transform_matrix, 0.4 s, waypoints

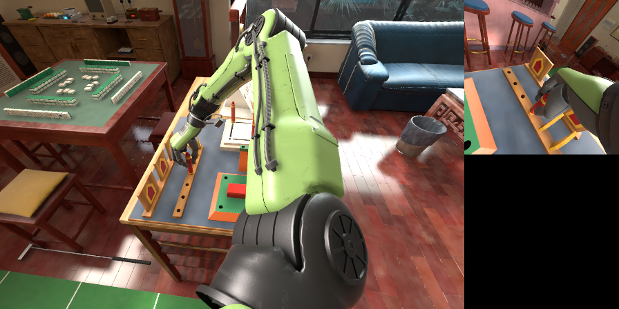R 433 -409 90, -9 7 -99, 57 82 1, 12, tips 15 31 125, 24 57 126, 7 58 126, -10 40 66. Base. Head -62 46. Camera 72 -71 606, 34 -61 -72, -88 -48 -1
matrix: -0.820 0.565 -0.085 0.433 0.562 0.825 0.066 -0.409 0.107 0.006 -0.994 0.090; gripper: 0.012; thumb: 0.015 0.031 0.125; index: 0.024 0.057 0.126; middle: 0.007 0.058 0.126; ring: -0.010 0.040 0.066
base: 0.000 0.000 0.000
head: -1.073 0.804

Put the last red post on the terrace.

matrix: -0.820 0.566 -0.085 0.434 0.562 0.825 0.065 -0.409 0.107 0.005 -0.994 0.094; gripper: 0.000; thumb: 0.016 0.039 0.123; index: 0.023 0.054 0.125; middle: 0.007 0.056 0.124; ring: -0.010 0.040 0.060
